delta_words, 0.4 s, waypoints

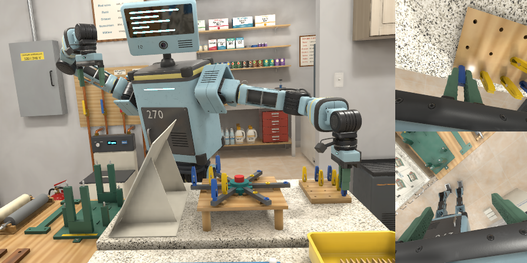R -450 19 1375, 0 100 0, -87 0 50, 110. L 446 386 979, 0 100 0, 5 0 100, 12. Base. Camera 1336, -1 18 98, 100 6 0

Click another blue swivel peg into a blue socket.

R right 0 L left 17 up 26 near 10 cw 4 close 11 B500500500
